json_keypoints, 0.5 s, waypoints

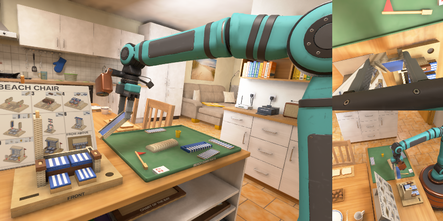R 573 422 981, -4 12 -99, -92 -40 -1, 55. Base. Camera -127 427 1136, 95 -24 -18, -22 -97 9
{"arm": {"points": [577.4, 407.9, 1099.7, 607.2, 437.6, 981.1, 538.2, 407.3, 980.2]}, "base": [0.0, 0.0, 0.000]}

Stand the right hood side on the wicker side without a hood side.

{"arm": {"points": [526.0, 434.9, 1072.8, 555.5, 449.1, 952.8, 495.8, 421.8, 952.9]}}
